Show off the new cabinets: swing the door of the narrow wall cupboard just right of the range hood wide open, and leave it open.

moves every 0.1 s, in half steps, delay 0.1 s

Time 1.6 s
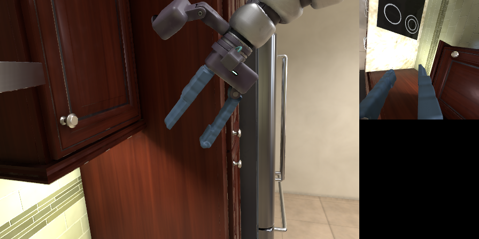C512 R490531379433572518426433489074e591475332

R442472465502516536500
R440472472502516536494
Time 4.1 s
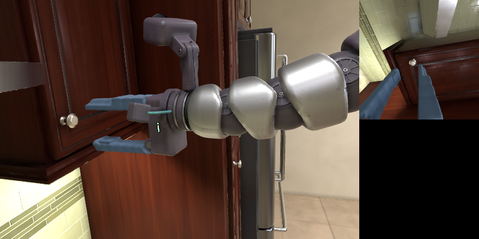C512 R455518373414500551500400500060e574492317

R502496502
R489496511
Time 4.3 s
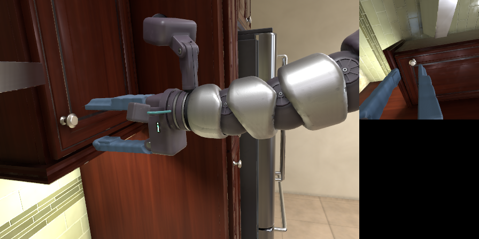C512 R455518373414500551500400500060e574492317

R469496524
R452496535500500502500
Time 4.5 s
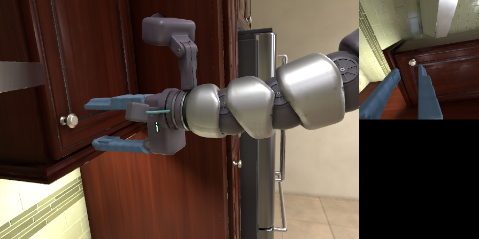C512 R454518374414500551499400500060e573492317

R444496539
R450500537500498502500
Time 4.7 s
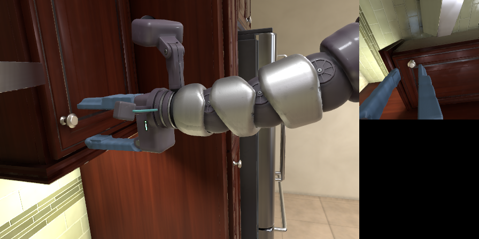C512 R449517377414500552500400500060e567493320

R464496528500498502495
R477496519
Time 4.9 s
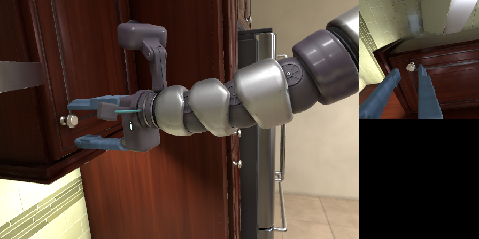C512 R442518381414501551500400500060e562494324

R485498511502500502486
R492502504
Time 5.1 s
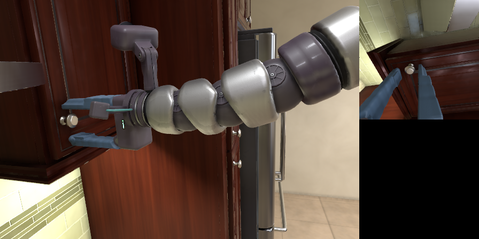C512 R439518384414501551500400501055e559495327

R502494500500500500506
hold
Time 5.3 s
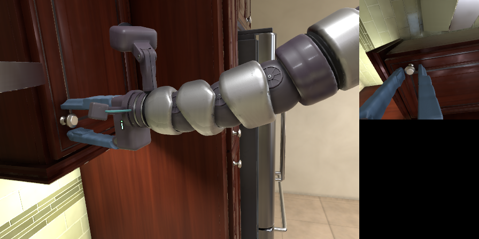C512 R439518384414500551500400500046e558495327

hold
hold
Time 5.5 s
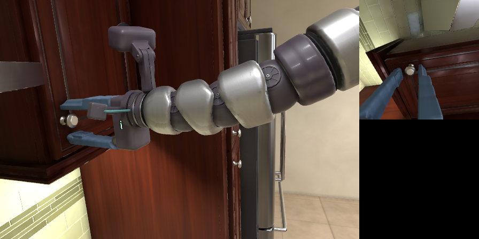C512 R438519384414501551499400500052e558495327

hold
R502504500500500502494
R502512500500500502463
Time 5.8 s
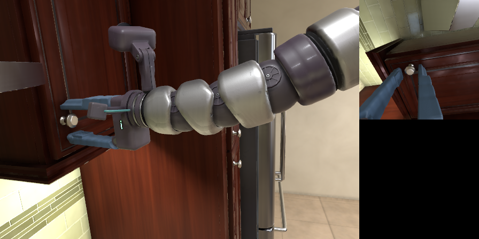C512 R438518384414501551499400500052e558495327

hold
R502502498
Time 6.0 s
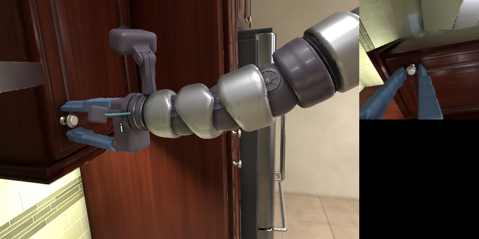C512 R438520384414500551501400500032e558495328

hold
hold
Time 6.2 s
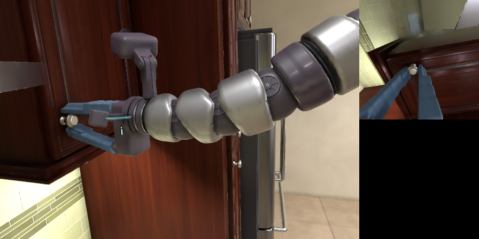C512 R438520384414498551502400500028e557496329

hold
R502496500
Re497504476
